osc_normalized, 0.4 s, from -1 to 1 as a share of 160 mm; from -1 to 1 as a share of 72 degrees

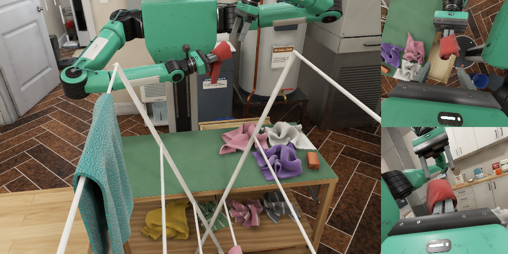R 312 153 1129, -17 96 21, 96 20 -17, 4. L 304 216 1197, 5 -34 -94, -99 -16 0, 70. Base. Camera 1498 -81 1531, -85 7 -53, 10 99 -4

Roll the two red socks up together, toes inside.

[0.001, -0.002, 0.000, 0.052, -0.312, -0.069, 0.99, 0.000, 0.000, 0.000, 0.000, 0.000, 0.000, -0.28, 0.000, 0.000, 0.000]
